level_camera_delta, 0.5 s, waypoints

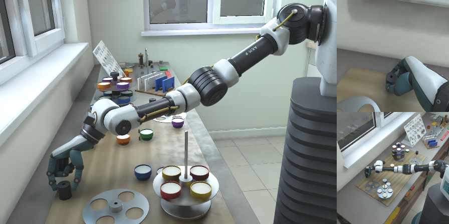R -282 460 654, -2 87 -49, -100 0 4, 22, tips 15 21 124, 15 71 126, 6 43 74, -10 40 66, -22 39 59. Base. Camera 504, 0 36 93, 100 1 0

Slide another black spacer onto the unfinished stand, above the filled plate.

R500502500500500500480t500511498i501486497m500500498r500500500l501500499 B500500500
